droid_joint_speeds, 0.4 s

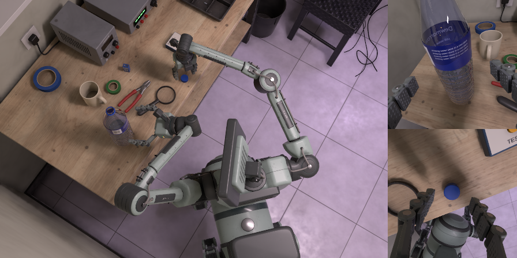R joints 109 -9 -84 50 -77 104 -127, 574 140 60, 1 0 -100, 14 -99 0, 62. L joints 10 142 29 141 -86 106 120, 350 386 187, 34 85 -41, 93 -38 0, 116. Torso joints 241. Camera -181 303 1665, 30 -9 -95, -23 -97 2

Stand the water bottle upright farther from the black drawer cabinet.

[-0.11, 0.06, -0.04, 0.15, -0.03, -0.08, 0.07, 0.58, 0.04, -0.28, -0.45, 0.02, -0.52, -0.08, -0.12, 0.00, 0.000]
